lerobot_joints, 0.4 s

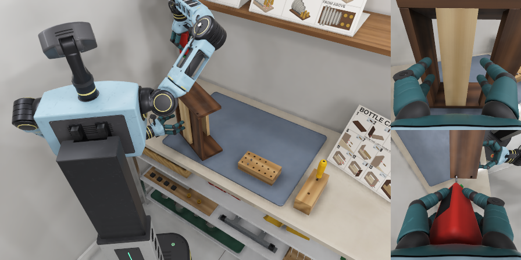R joints -34 137 39 85 -54 87 84, 505 -315 503, 2 -1 -100, -49 87 -2, 20, tips 19 -18 130, 19 18 129, -19 16 129, -19 -16 130. L joints 28 4 -89 72 72 25 50, 370 -242 189, 46 -89 0, -89 -46 0, 86, tips 19 51 131, 19 -51 131, -19 -51 132, -19 51 131. Torso joints 925. Base. Camera -820 -357 1291, 71 2 -71, -5 -100 -8
{"right_j1.pos": -34.3, "right_j2.pos": 136.6, "right_j3.pos": 39.0, "right_j4.pos": 84.8, "right_j5.pos": -53.7, "right_j6.pos": 87.2, "right_j7.pos": 83.7, "right_grip.pos": 18, "right_thumb_x.pos": 18.8, "right_thumb_y.pos": -18.1, "right_thumb_z.pos": 129.5, "right_index_x.pos": 18.6, "right_index_y.pos": 18.2, "right_index_z.pos": 129.3, "right_middle_x.pos": -18.6, "right_middle_y.pos": 16.1, "right_middle_z.pos": 129.4, "right_ring_x.pos": -18.6, "right_ring_y.pos": -16.2, "right_ring_z.pos": 129.9, "left_j1.pos": 27.8, "left_j2.pos": 3.9, "left_j3.pos": -89.5, "left_j4.pos": 72.4, "left_j5.pos": 72.3, "left_j6.pos": 25.2, "left_j7.pos": 49.8, "left_grip.pos": 77, "left_thumb_x.pos": 18.7, "left_thumb_y.pos": 51.0, "left_thumb_z.pos": 131.3, "left_index_x.pos": 18.6, "left_index_y.pos": -51.2, "left_index_z.pos": 131.2, "left_middle_x.pos": -18.6, "left_middle_y.pos": -50.9, "left_middle_z.pos": 131.5, "left_ring_x.pos": -18.6, "left_ring_y.pos": 51.0, "left_ring_z.pos": 131.2, "t1.pos": 925.4, "forward.pos": 0.0, "left.pos": 0.0, "turn_left.pos": 0.0}

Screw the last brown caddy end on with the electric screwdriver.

{"right_j1.pos": -34.8, "right_j2.pos": 136.2, "right_j3.pos": 38.4, "right_j4.pos": 85.6, "right_j5.pos": -54.2, "right_j6.pos": 86.1, "right_j7.pos": 83.8, "right_grip.pos": 5, "right_thumb_x.pos": 17.3, "right_thumb_y.pos": 12.7, "right_thumb_z.pos": 113.0, "right_index_x.pos": 21.6, "right_index_y.pos": -27.3, "right_index_z.pos": 89.7, "right_middle_x.pos": -15.6, "right_middle_y.pos": -26.8, "right_middle_z.pos": 96.4, "right_ring_x.pos": -14.6, "right_ring_y.pos": 26.9, "right_ring_z.pos": 98.7, "left_j1.pos": 30.3, "left_j2.pos": -3.6, "left_j3.pos": -90.5, "left_j4.pos": 62.6, "left_j5.pos": 70.8, "left_j6.pos": 25.8, "left_j7.pos": 54.6, "left_grip.pos": 75, "left_thumb_x.pos": 18.7, "left_thumb_y.pos": 49.0, "left_thumb_z.pos": 131.3, "left_index_x.pos": 18.6, "left_index_y.pos": -49.2, "left_index_z.pos": 131.2, "left_middle_x.pos": -18.6, "left_middle_y.pos": -49.8, "left_middle_z.pos": 131.5, "left_ring_x.pos": -18.6, "left_ring_y.pos": 49.0, "left_ring_z.pos": 131.2, "t1.pos": 925.5, "forward.pos": -0.1, "left.pos": -0.1, "turn_left.pos": 0.0}
